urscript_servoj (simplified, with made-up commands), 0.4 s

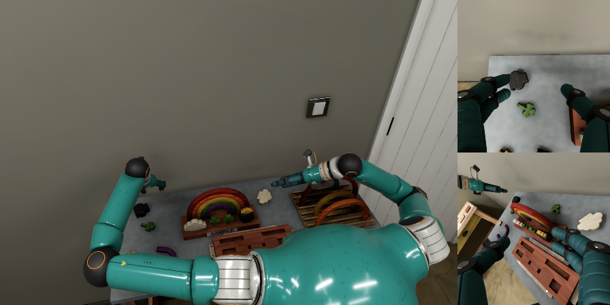R joints 56 48 -25 138 -115 71 -30, 397 -8 221, 40 74 -54, 53 -66 -52, 59, tips 0 -43 146, 12 33 147, -12 33 147. L joints 41 82 -17 99 -106 74 -70, 544 450 144, 51 -1 -86, -6 -100 -3, 73, tips 0 48 146, 12 -42 146, -12 -42 146. Torso joints 471. Base. Camera -372 332 1016, 76 -16 -63, -21 -98 -1
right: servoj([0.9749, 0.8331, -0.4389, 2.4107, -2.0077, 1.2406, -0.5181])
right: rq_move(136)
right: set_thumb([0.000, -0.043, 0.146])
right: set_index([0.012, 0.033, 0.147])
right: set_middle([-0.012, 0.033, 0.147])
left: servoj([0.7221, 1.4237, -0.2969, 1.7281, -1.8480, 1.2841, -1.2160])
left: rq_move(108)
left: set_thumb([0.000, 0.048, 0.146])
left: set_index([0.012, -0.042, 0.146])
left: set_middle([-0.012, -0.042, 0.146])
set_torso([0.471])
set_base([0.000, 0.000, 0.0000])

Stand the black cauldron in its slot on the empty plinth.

right: servoj([0.9438, 0.6600, -0.6071, 2.4530, -2.4239, 1.3418, -0.2350])
right: rq_move(174)
right: set_thumb([0.000, -0.032, 0.145])
right: set_index([0.012, 0.027, 0.146])
right: set_middle([-0.012, 0.027, 0.146])
left: servoj([0.7738, 1.2643, -0.4387, 1.5551, -2.1015, 1.2905, -0.9149])
left: rq_move(110)
left: set_thumb([0.000, 0.045, 0.145])
left: set_index([0.012, -0.043, 0.147])
left: set_middle([-0.012, -0.043, 0.147])
set_base([0.000, 0.000, -0.0001])
